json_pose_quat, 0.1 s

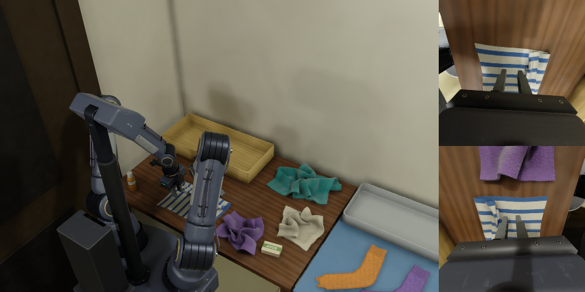R 376 -10 41, 11 0 -99, -99 0 -11, 16. L 377 154 41, 11 0 -99, 99 0 11, 24. Base. Camera -607 -828 1376, 62 47 -63, 57 -82 -5
{"right": {"position": [0.376, -0.010, 0.041], "rotation": [0.039, -0.706, 0.706, -0.039], "gripper": 0.016}, "left": {"position": [0.377, 0.154, 0.041], "rotation": [0.038, 0.706, 0.706, 0.040], "gripper": 0.024}, "base": [0.000, 0.000, 0.000]}

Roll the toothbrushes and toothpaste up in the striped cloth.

{"right": {"position": [0.397, -0.020, 0.042], "rotation": [0.026, -0.707, 0.706, -0.026], "gripper": 0.012}, "left": {"position": [0.399, 0.164, 0.041], "rotation": [0.026, 0.707, 0.706, 0.027], "gripper": 0.016}}
